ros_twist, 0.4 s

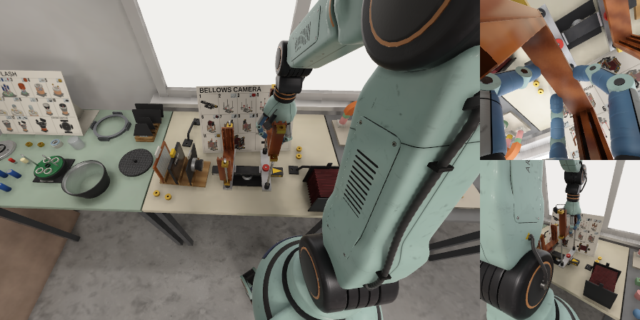R 371 -122 277, 0 6 -100, 100 4 0, 42, tips 0 -34 145, 23 13 146, -25 9 144. Base. Camera 33 177 771, 50 -26 -83, -46 -89 0

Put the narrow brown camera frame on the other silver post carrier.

twist: {linear: {x: -0.001, y: -0.003, z: -0.023}, angular: {x: -0.02, y: 0.00, z: -0.02}}
gripper: {position: 0.027}
thumb: {thumb_x: 0.000, thumb_y: 0.000, thumb_z: 0.000}
index: {index_x: 0.000, index_y: 0.000, index_z: 0.000}
middle: {middle_x: 0.001, middle_y: 0.002, middle_z: 0.002}
cmd_vel: {linear: {x: 0.000, y: 0.000}, angular: {z: 0.000}}
